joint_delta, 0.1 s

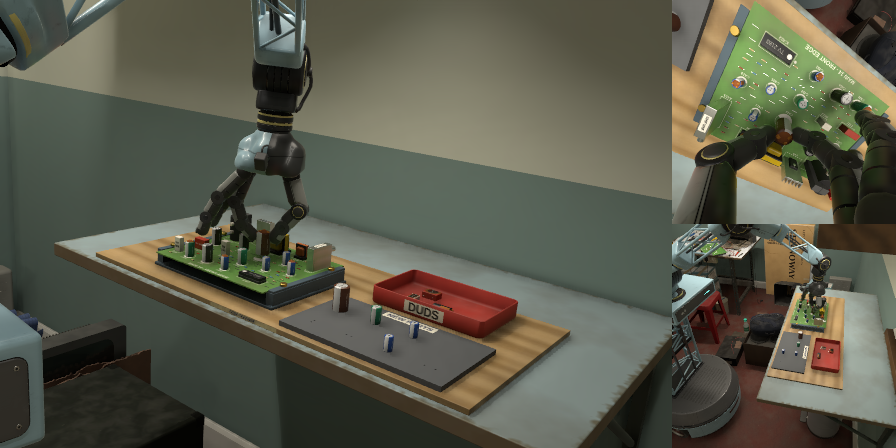R joints -5 51 32 84 -27 54 -82, 749 331 888, -3 3 -100, -58 81 4, 18, tips 0 -22 174, 30 99 173, 0 19 177, -30 102 173. Torso joints 479. Base. Camera -1 -534 1213, 71 66 -26, 69 -72 8

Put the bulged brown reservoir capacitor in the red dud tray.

R502497501500501502499485t500519493i500495503m500471487r500498501 B500500500
